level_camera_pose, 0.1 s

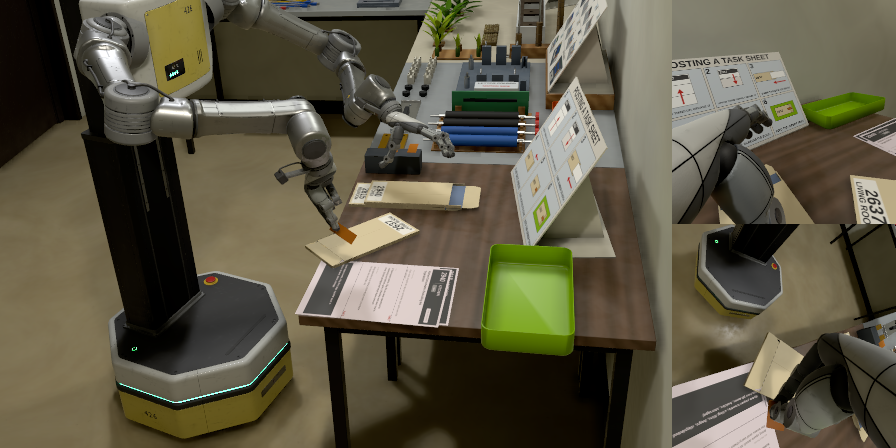R -67 877 1544, 37 90 -22, -27 34 90, 0, tips 18 45 134, 18 57 135, 7 49 68, -11 46 60. L 125 896 1842, -2 82 -57, -88 26 40, 104, tips 6 39 115, 25 -143 112, 7 -143 112, -12 -143 109. Base. Camera 1000, -4 49 87, 100 7 0
R483719636537590478473534590000t500500500i500500500m500500500r500500500 L531724711498582443412526540104t500500500i500500500m500500500r500500500 B500500500

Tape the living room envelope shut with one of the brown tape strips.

R483720638543587475457544579000t501511496i502488496 L536724713494582443411522540104m500499500
